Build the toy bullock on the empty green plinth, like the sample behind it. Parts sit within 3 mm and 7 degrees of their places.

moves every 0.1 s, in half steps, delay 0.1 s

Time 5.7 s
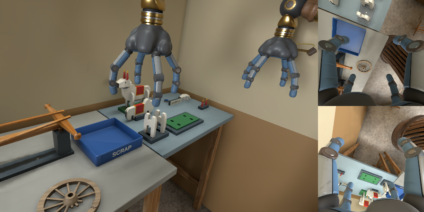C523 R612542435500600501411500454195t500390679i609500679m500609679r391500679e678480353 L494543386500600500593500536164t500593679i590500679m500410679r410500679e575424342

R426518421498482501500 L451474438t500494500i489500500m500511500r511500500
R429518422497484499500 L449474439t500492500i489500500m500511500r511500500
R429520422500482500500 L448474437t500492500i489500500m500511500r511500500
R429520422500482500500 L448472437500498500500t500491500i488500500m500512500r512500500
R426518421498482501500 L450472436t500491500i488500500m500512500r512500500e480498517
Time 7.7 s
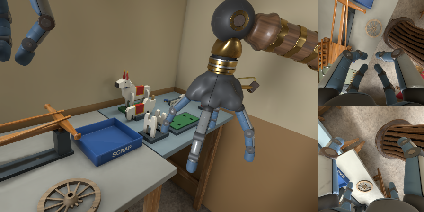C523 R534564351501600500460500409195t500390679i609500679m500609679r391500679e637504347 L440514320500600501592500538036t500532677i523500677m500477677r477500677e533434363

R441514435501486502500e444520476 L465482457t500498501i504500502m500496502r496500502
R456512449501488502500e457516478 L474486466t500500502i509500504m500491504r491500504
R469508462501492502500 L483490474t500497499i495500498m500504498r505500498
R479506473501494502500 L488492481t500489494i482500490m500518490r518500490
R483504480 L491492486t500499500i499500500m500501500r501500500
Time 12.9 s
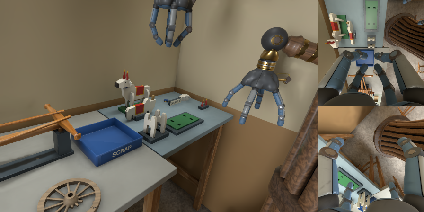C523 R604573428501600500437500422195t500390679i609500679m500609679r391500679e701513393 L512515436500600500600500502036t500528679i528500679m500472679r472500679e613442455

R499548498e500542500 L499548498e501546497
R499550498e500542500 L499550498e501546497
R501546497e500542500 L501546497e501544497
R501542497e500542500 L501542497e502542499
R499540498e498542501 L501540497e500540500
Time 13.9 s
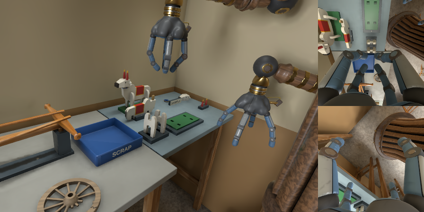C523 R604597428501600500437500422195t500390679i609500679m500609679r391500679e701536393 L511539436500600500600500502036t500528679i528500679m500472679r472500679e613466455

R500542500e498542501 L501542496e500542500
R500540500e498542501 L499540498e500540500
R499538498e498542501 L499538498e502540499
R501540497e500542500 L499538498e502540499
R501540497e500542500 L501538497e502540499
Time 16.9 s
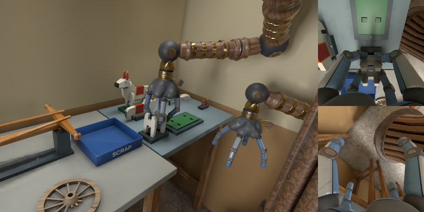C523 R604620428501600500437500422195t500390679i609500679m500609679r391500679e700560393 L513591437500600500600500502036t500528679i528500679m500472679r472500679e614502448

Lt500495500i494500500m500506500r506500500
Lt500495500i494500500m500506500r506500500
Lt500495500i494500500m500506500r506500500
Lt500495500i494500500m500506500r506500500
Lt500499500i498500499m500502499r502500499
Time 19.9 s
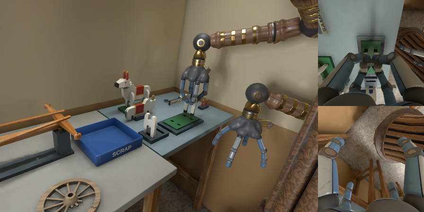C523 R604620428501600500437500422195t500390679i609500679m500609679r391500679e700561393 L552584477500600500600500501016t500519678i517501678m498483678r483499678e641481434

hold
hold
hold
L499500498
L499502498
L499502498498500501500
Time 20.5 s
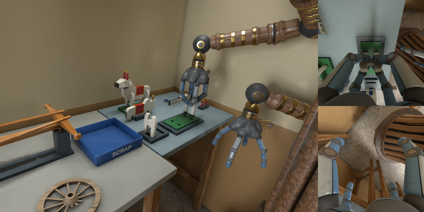C523 R604620428501600500437500422195t500390679i609500679m500609679r391500679e700561393 L552584477500600500600500501016t500519678i517501678m499483678r483499678e641481434

L499504498
L499508498
L499510496
L499510496
L499510498
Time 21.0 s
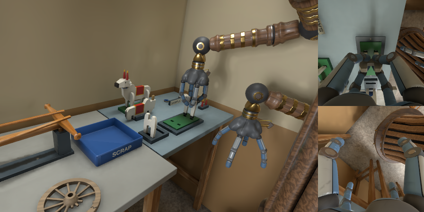C523 R604620428501600500437500422195t500390679i609500679m500609679r391500679e700561393 L552587477500600499600500501016t500519678i517501678m499483678r483499678e640482434

L500510500
L500510500
L499510498
L499510496
L499508496
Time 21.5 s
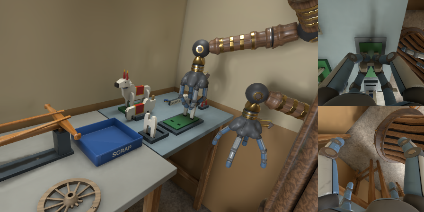C523 R604620428501600500437500422195t500390679i609500679m500609679r391500679e700561393 L552590477500600499600500501016t500519678i517501678m499483678r483499678e640484434

hold
hold
L499498498
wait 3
Lt499496498i494496497m504505497r506504497
Lt500499500i499499500m501501500r501501500
Lt500501500i501500500m500499500r499500500
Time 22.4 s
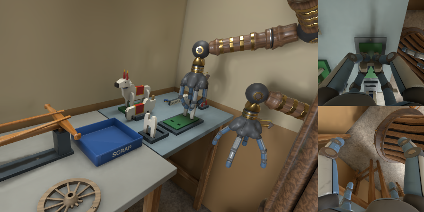C523 R604620428501600500437500422195t500390679i609500679m500609679r391500679e700561393 L552590477500600499600500501019t500520678i518502678m498481678r481498679e640484434

Lt500502500i502500500m500498500r498501500
Lt500502500i502499500m501498500
Lt500503500i503499500m501497500r497501500
Lt500507500i508499500m501493500r492501500
Lt500507500i507499500m501494500r491502500
L497500499t500503500r494501500
Lm501497501
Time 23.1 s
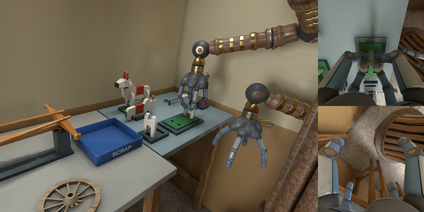C523 R604620428501600500437500422195t500390679i609500679m500609679r391500679e700561393 L552590477500600499600500501033t500528678i526501678m499475678r474500678e640484434

L499496498
L501484497
L501468497i500499500
L499448498
L497436497t500501500i501499500
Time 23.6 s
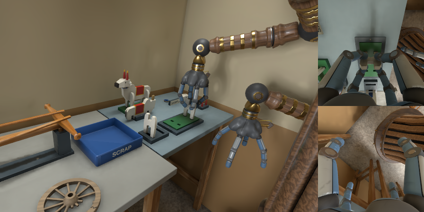C523 R604620428501600500437500422195t500390679i609500679m500609679r391500679e700561393 L552585477500600499600500501034t500527678i527500678m500473679r472500679e641481434

L490434488
L478440476e499470511
L458446455e490474520
L442452437
L430460426
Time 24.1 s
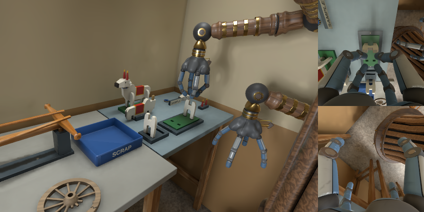C523 R604620428501600500437500422195t500390679i609500679m500609679r391500679e700561393 L546569470500600499600500501035t500528678i528500678m500473679r472500679e640474437

L426468421500500500500
L424478421
L422486422
L422494420
L422502422e422532552
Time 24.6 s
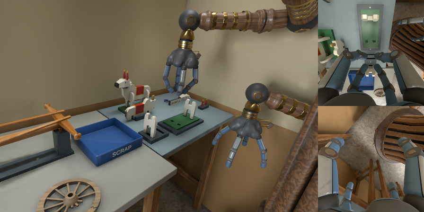C523 R604620428501600500437500422195t500390679i609500679m500609679r391500679e701561393 L524562447500600500600500501035t500528678i528500678m500473679r472500679e626480449

L423516424
L426532427
L432550433
L446564448
L466578467
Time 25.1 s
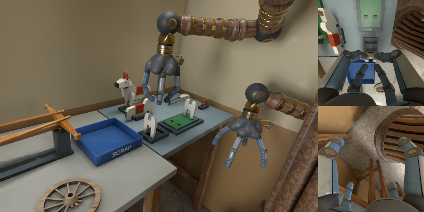C523 R603620428501600500437500422195t500390679i609500679m500609679r391500679e701561393 L506571430501600500600499501035t500528678i528500678m500473679r472500679e603495458

L485580480
L497570490t500500501
L501552497503500501500
L502534499
L501518497
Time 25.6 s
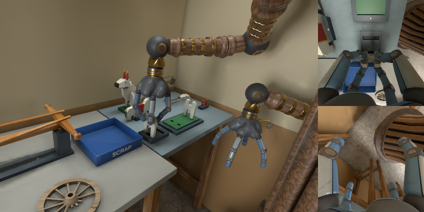C523 R604620428501600500437500422195t500390679i609500679m500609679r391500679e700561393 L503590427500600500600500501035t500528679i528500678m500473679r472500679e600504455

L501506497
hold
hold
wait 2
L499498498t500496500i498500501m500503500r502500501
Lt500494500i496500501m500505500r504500501
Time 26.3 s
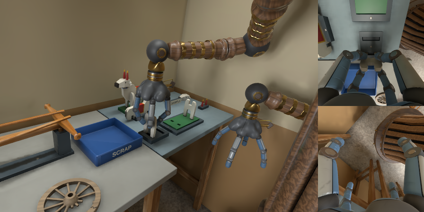C523 R603620428501600500437500422195t500390679i609500679m500609679r391500679e700561393 L503591427500600500600500501032t500526679i527500679m500474679r473500679e601504455

Lt500494500i495500500m500505500r505500500
Lt500494500i494500500m500506500r506500500
Lt500494500i494500500m500506500r506500500
Lt500494500i494500500m500506500r506500500
Lt500499499i494500499m500501499r502500499
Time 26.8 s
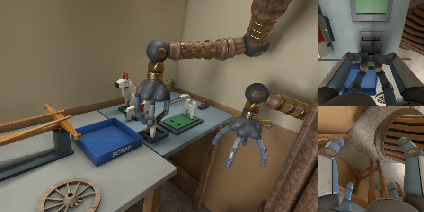C523 R603620428501600500437500422195t500390679i609500679m500609679r391500679e700561393 L503591427500600500600500501019t500518680i520500680m499480680r479499680e601504455

Lt500496497i495500497m501505497r506501497
Lt500493496i492500495m501510494r510501494
Lt500490495i489499493m501514492r514501492
Lm501513493r513502493
Li492497496m503512494
L501496497r511504495
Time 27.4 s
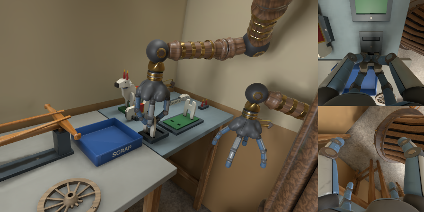C523 R603620428501600500437500422195t500390679i609500679m500609679r391500679e700561393 L503591427500600500600500501015t500517679i517501677m498482678r482498678e601505455

L501488497r511505495e500488506
L502476499
L503460501
L509448508i493495496m504511495r511506494
L526448523
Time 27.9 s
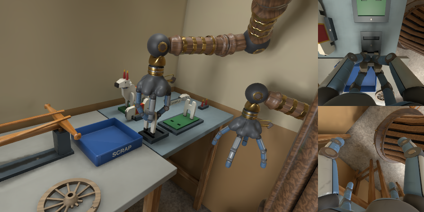C523 R603620428501600500437501422195t500390679i609500679m500609679r391500679e700561393 L503583428500600501600500501015t500517679i517501678m498482678r482498678e602500457

L544456540
L559468559
L570480568
L574490573i493494496m505511494r511507494
L571500572
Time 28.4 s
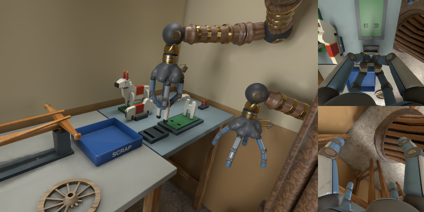C523 R604620428501600500437500422195t500390679i609500679m500609679r391500679e700561393 L521576446500600500600500501015t500517679i517501678m498483678r482498678e621486451

L565512565
L558520557t499492496i493493496r511508494e544470473
L543526543e526486481
L528530529
L512528511
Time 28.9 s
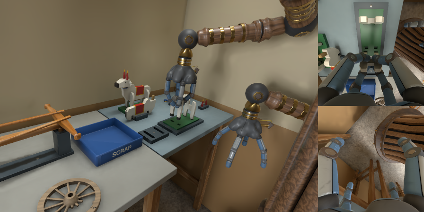C523 R604620428501600500437500422195t500390679i609500679m500609679r391500679e700561393 L533582458500600500600500501015t500517679i517501678m498483678r482498678e632481444

L503518501
L497508499t499491495m506511494r511508494
hold
L499498496
hold
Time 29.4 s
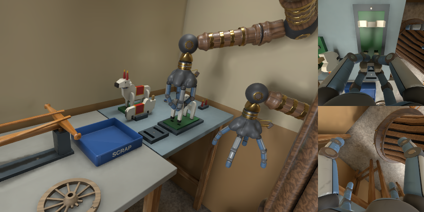C523 R604620428501600500437500422195t500390679i609500679m500609679r391500679e700561393 L534584459500600500600500501015t500517679i517501678m498483678r482498678e631483443

L501500497500498500500
L501502497498496501500
L501502497496496501500
L501504497t499491495m507511494
L500508500
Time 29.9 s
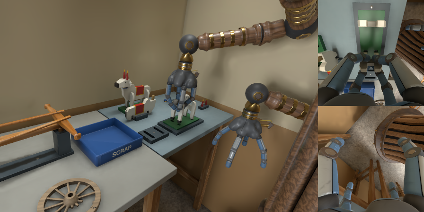C523 R604620428501600500437500422195t500390679i609500679m500609679r391500679e700561393 L534585458500600498600501503015t500517679i517501678m498483678r482498678e632483443

L499512498
L499512498
L499510498
L499508498t499491495m507511494
L499510498t499491495m508511494
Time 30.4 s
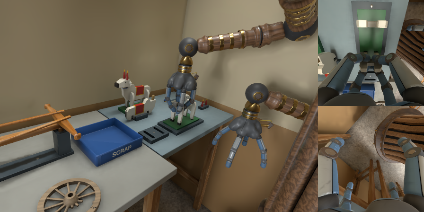C523 R604620428501600500437500422195t500390679i609500679m500609679r391500679e700561393 L534588459500600498600500503014t500517679i517501678m498483678r482498678e631485443

L499510498t499491495
L499508498t499491495
Lt499491495
Lt499491495
Lt499491495
Lt499491495
Lt499495497i495496498m504507496r506504497
Lt500499500i499499500m501501500r501501500
Lt500501500i501500500m500499500r499500500
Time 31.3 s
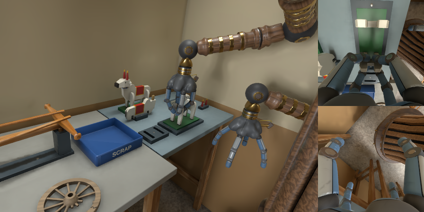C523 R604620428501600500437500422195t500390679i609500679m500609679r391500679e700561393 L534590459500600498600501503018t500518679i518502678m498481679r480497679e631486443

Lt500502500i502500500m501499500r499501500
Lt500502500i503499500m501498500r498501500
Lt500503500i503499500m501497500r497501500
Lt500508500i509499500m501492500r492502500
Lt500509500i508499501m502492500r492502500
Lt500505500i506499501m501494500r495502500
Li502499501m501498500
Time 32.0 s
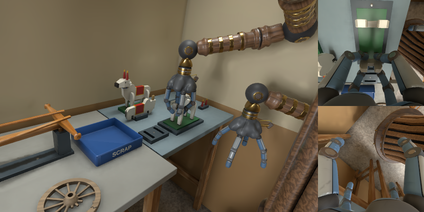C523 R604620428501600500437500422195t500390679i609500679m500609679r391500679e700561393 L534590459500600498600500503035t500528679i527501678m499473679r473499679e631486443

L499496498
L499484498
L499468498
L499450498
L491442499t500505500i504500500m500495500r496500500
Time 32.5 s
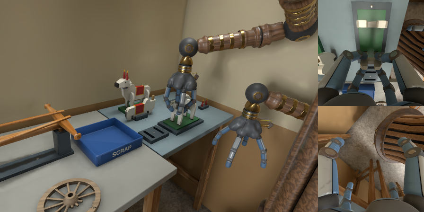C523 R604620428501600500437500422195t500390679i609500679m500609679r391500679e700561393 L534585459499600499600501503035t500527679i527500679m500473679r472500679e632482443

L477444505i505500500r495500500e485470524
L452454513e464482539
L425464522e435496554
L404476529500502500500e415506563
L397490531502502499500e404512562
